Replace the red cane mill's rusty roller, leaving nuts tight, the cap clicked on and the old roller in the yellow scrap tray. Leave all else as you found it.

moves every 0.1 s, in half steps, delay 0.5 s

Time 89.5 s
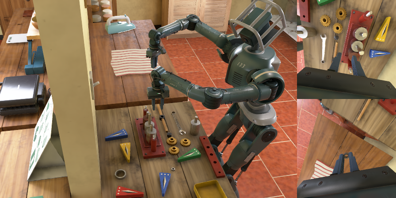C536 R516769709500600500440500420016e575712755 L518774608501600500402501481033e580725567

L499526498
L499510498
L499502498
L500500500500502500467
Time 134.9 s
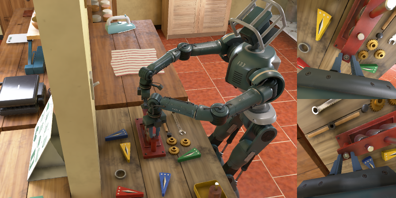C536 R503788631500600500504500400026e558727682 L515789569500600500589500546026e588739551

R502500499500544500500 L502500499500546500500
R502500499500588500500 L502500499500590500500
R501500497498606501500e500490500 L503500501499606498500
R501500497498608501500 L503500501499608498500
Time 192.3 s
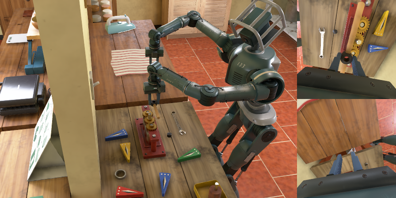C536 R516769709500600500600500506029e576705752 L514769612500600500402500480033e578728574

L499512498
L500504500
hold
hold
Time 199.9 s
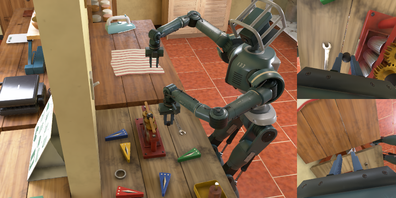C536 R516769709500600500600500506029e576705752 L534795604500600500402500481025e589745551

L435466491
L437502490
L449530493498500501500
L470538494
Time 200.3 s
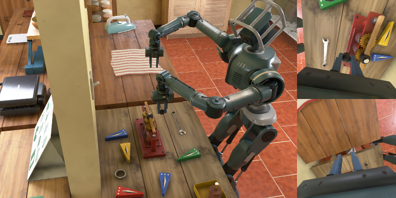C536 R516769709500600500600500506029e576705752 L525774603500600500402500481025e584733557

L487530498
L496516499
hold
hold
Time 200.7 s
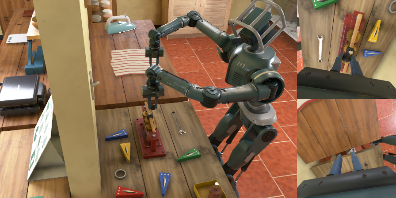C536 R516769709500600500600500506029e576705752 L512769601501600500402501481025e579727569

hold
hold
L502502499
L502504499
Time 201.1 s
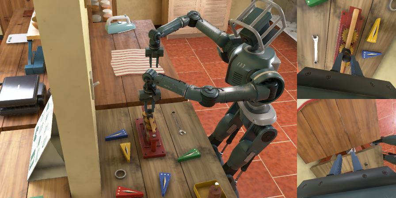C536 R516769709500600500600500506029e576705752 L509774601500600500402500481025e578729573

L502508499
L500514500
L500516500
L500516500
hold
L500504500
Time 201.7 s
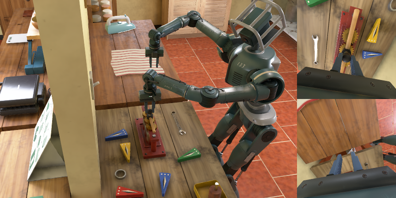C536 R516769709500600500600500506029e576705752 L509775601500600500402500481025e578729572

hold
hold
L500510500
L500516500
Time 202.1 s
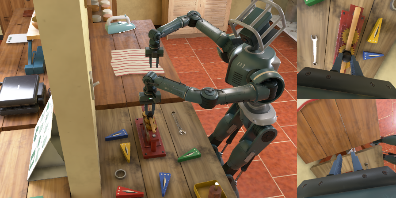C536 R516769709500600500600500506029e576705752 L509778600500600500402500481025e578731572

L500522500
L500526500
L500526500
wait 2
L500518500
L500512500
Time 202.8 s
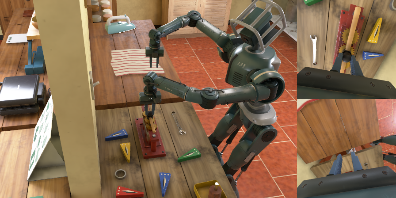C536 R516768709500600500600500506029e576705752 L509778600499600500402499481025e578731572

L500504500e499492498
L500498500
L500496500
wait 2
L501496502500500500517
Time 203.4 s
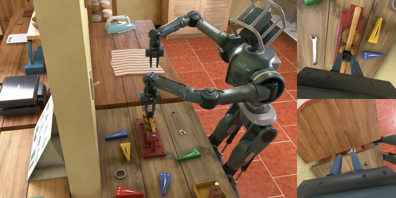C536 R516769709500600500600500506029e576705752 L509778600500600500402500481025e578732572

hold
L500498500
hold
L500498500
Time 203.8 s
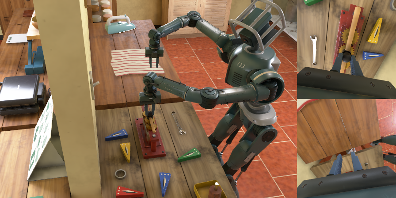C536 R516769709500600500600500506029e576706752 L509778600500600500402500481025e578730571

L500478500
L503456501500500500538
L517446507
L535448515
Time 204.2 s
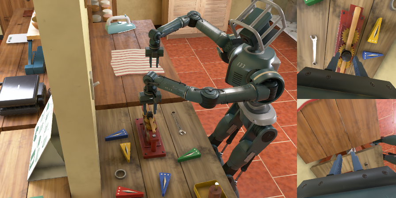C536 R516769709500600500600500506029e576706752 L509777601500600500402500481042e578730571

L559458524
L577472532
L587480535e518498454
L587482535e521480457
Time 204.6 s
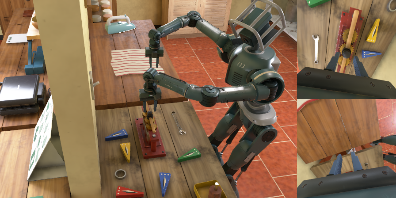C536 R516769709500600500600500506029e576706752 L510771601500600500402500481048e578728572

L589480535501500497500e518474466
L587480535e518466473
L572486530e514474480
L550488521e509486488
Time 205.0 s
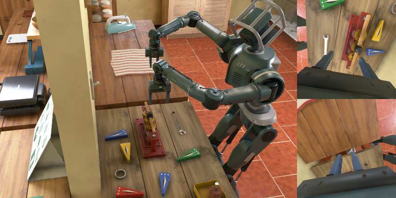C536 R516769709500600500600500506029e576706752 L524763606499600500402499481080e581726563

L527496512e504494494
hold
hold
hold
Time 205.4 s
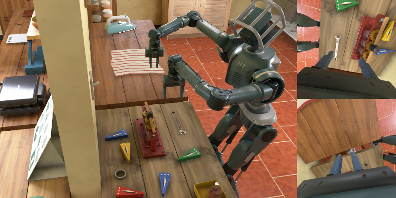C536 R516769709500600500600500506029e576705752 L542758614499600499402499481080e585721555

hold
hold
hold
hold
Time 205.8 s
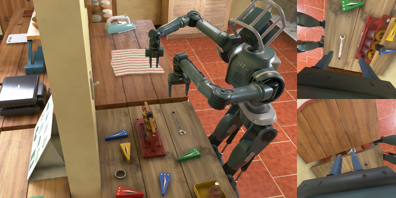C536 R516769709500600500600500506029e576705752 L547758616500600500402500481080e587718554

hold
hold
hold
hold
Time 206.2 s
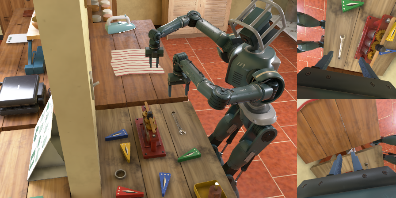C536 R516769709500600500600500506029e576705752 L547758616500600500402500481080e586718554

hold
hold
hold
hold
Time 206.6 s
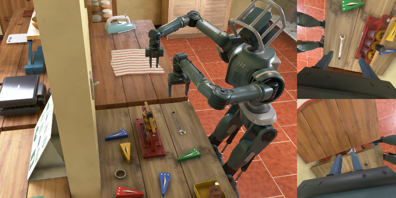C536 R516769709500600500600500506029e576705752 L547758616500600500402500481080e586718554

done
